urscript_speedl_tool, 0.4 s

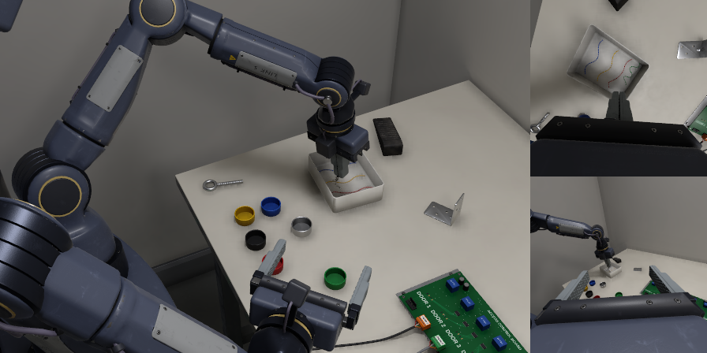R 52 754 607, 37 14 92, 93 5 -38, 110. L 117 959 1003, 11 99 7, 73 -3 -68, 0. Camera 1049, -2 70 72, 100 3 0

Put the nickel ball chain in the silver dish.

speedl(in_tool([0.000, 0.000, 0.000, 0.00, 0.00, 0.00]), a=5) # right
rq_move(0) # right
speedl(in_tool([-0.007, 0.003, -0.054, -0.12, 0.24, 0.65]), a=5) # left
rq_move(255) # left
